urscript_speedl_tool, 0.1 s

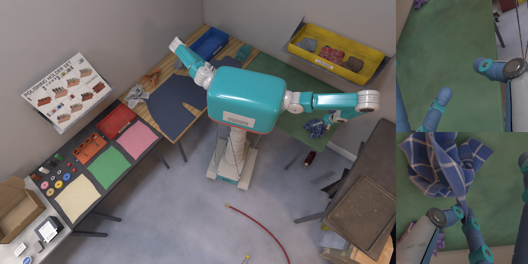R 769 1407 759, -7 94 34, -34 -34 88, 0, tips 0 -2 123, 75 0 122, 0 6 128, -85 0 117. L 136 1357 1125, 84 44 -31, -26 -17 -95, 36, tips 0 25 123, 95 0 110, 0 -25 123, -97 0 108. Base. Camera 2350, -7 89 45, 100 8 0

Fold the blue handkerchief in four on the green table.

speedl(in_tool([0.026, 0.063, -0.012, 0.31, -0.20, 0.16]), a=5) # right
rq_move(255) # right
set_thumb([0.000, 0.000, 0.000]) # right
set_index([0.000, 0.000, 0.000]) # right
set_middle([0.000, 0.000, 0.000]) # right
set_ring([0.000, 0.000, 0.000]) # right
speedl(in_tool([0.000, 0.000, 0.000, 0.00, 0.00, 0.00]), a=5) # left
rq_move(181) # left
set_thumb([0.000, 0.000, 0.000]) # left
set_index([0.000, 0.000, 0.000]) # left
set_middle([0.000, 0.000, 0.000]) # left
set_ring([0.000, 0.000, 0.000]) # left
set_base([0.000, 0.000, 0.00])
